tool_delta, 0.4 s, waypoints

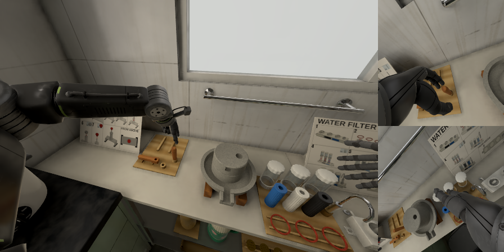R 354 228 192, -84 39 37, 52 75 40, 40, tips 58 73 72, 29 120 81, 5 132 82, -19 124 78, -41 102 71. L -51 330 386, 19 97 -16, 11 -18 -98, 41, tips 13 -13 105, 20 -66 106, 5 -66 105, -8 -33 55, -18 -32 50. Base. Camera 547, 0 58 82, 100 0 0

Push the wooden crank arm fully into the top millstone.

R500500500i500502497m500500500r500500500l500502497 L426461521514469523497t500498500i500501500m501501500r500500500l500499500 B500500500
